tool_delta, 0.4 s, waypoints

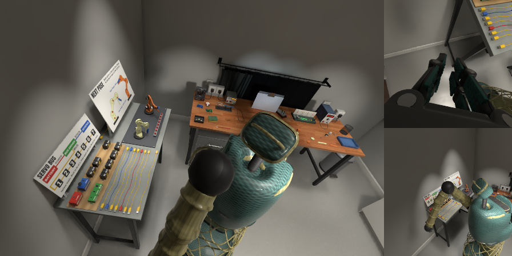R -144 991 118, -45 82 35, 62 0 78, 18. Base. Camera 1140, 10 70 71, 99 -15 0

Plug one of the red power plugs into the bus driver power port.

R500500500 B500500362
